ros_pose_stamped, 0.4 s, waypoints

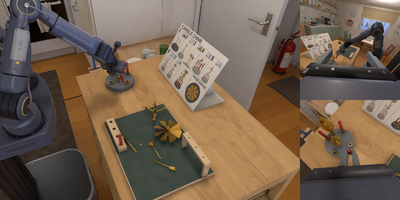R 528 -48 136, 41 38 -83, 69 -72 1, 12. L 285 294 459, 36 -93 -9, -92 -37 13, 110. Base. Camera 259 -1010 827, 30 68 -66, 91 -42 -1
right_pose: {position: {x: 0.5276, y: -0.0481, z: 0.1357}, orientation: {x: -0.888, y: -0.356, z: -0.273, w: 0.105}}
right_gripper: {position: 0.0117}
left_pose: {position: {x: 0.2852, y: 0.2940, z: 0.4592}, orientation: {x: 0.635, y: -0.380, z: 0.529, w: 0.416}}
left_gripper: {position: 0.1100}
base: {forward: 0.0000, left: 0.0000, turn_left: 0.000}

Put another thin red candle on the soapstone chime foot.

right_pose: {position: {x: 0.5628, y: -0.0137, z: 0.1221}, orientation: {x: -0.816, y: -0.497, z: -0.254, w: 0.150}}
right_gripper: {position: 0.0089}
left_pose: {position: {x: 0.2864, y: 0.2927, z: 0.4592}, orientation: {x: 0.634, y: -0.382, z: 0.527, w: 0.417}}
base: {forward: 0.0000, left: 0.0002, turn_left: 0.000}
